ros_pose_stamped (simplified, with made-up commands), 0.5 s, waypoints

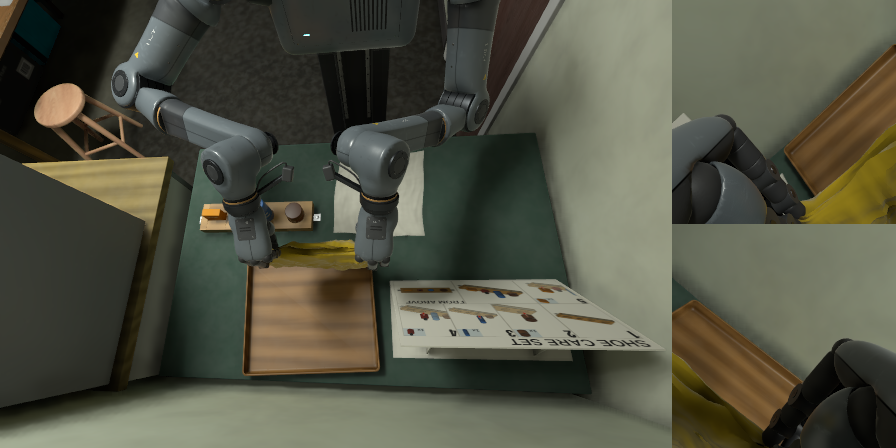R 540 -160 208, 0 0 -100, 100 6 0, 0, tips 16 31 123, 23 47 124, 6 48 125, -13 47 121. L 539 40 206, 0 0 -100, -100 7 0, 0, tips 15 -37 124, 24 -48 124, 6 -49 124, -13 -48 121. Base. Camera 686 50 827, -31 -12 -94, -3 99 -12
right_pose: {position: {x: 0.5401, y: -0.1595, z: 0.2084}, orientation: {x: 0.686, y: 0.728, z: -0.001, w: 0.000}}
right_gripper: {position: 0.0000}
right_thumb: {thumb_x: 0.0161, thumb_y: 0.0314, thumb_z: 0.1233}
right_index: {index_x: 0.0235, index_y: 0.0469, index_z: 0.1237}
right_middle: {middle_x: 0.0056, middle_y: 0.0476, middle_z: 0.1246}
right_ring: {ring_x: -0.0126, ring_y: 0.0472, ring_z: 0.1212}
left_pose: {position: {x: 0.5393, y: 0.0402, z: 0.2063}, orientation: {x: 0.681, y: -0.732, z: -0.002, w: 0.001}}
left_gripper: {position: 0.0000}
left_thumb: {thumb_x: 0.0154, thumb_y: -0.0370, thumb_z: 0.1236}
left_index: {index_x: 0.0236, index_y: -0.0485, index_z: 0.1243}
left_middle: {middle_x: 0.0056, middle_y: -0.0491, middle_z: 0.1236}
left_ring: {ring_x: -0.0126, ring_y: -0.0477, ring_z: 0.1212}
base: {forward: 0.0000, left: 0.0000, turn_left: 0.000}

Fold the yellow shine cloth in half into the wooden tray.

right_pose: {position: {x: 0.5394, y: -0.1577, z: 0.2093}, orientation: {x: 0.686, y: 0.728, z: -0.001, w: 0.002}}
right_thumb: {thumb_x: 0.0182, thumb_y: 0.0492, thumb_z: 0.1173}
right_index: {index_x: 0.0223, index_y: 0.0373, index_z: 0.1199}
right_middle: {middle_x: 0.0056, middle_y: 0.0424, middle_z: 0.1219}
right_ring: {ring_x: -0.0131, ring_y: 0.0471, ring_z: 0.1212}
left_pose: {position: {x: 0.5388, y: 0.0427, z: 0.2070}, orientation: {x: 0.681, y: -0.732, z: -0.001, w: 0.000}}
left_thumb: {thumb_x: 0.0193, thumb_y: -0.0563, thumb_z: 0.1160}
left_index: {index_x: 0.0226, index_y: -0.0383, index_z: 0.1202}
left_middle: {middle_x: 0.0056, middle_y: -0.0447, middle_z: 0.1211}
left_ring: {ring_x: -0.0132, ring_y: -0.0475, ring_z: 0.1212}
base: {forward: 0.0153, left: -0.0006, turn_left: -0.076}
